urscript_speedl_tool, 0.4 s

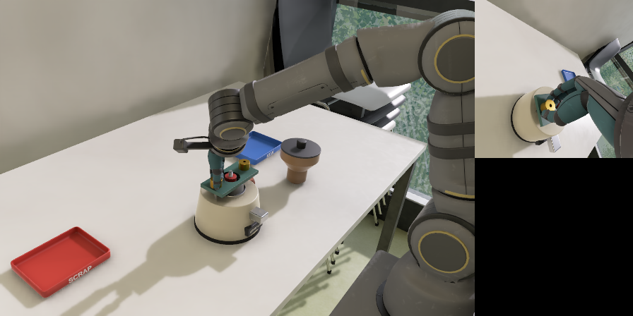R -11 463 712, -1 100 0, -4 0 100, 16, tips 13 25 104, 20 53 105, 6 52 105. Base. Camera 1334, 3 50 87, 100 -6 0

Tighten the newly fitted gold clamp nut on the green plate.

speedl(in_tool([0.000, 0.002, 0.001, 0.00, 0.00, 0.84]), a=5)
rq_move(253)
set_thumb([0.000, 0.000, 0.000])
set_index([0.000, 0.000, 0.000])
set_middle([0.000, 0.000, 0.000])
set_base([0.000, 0.000, 0.000])
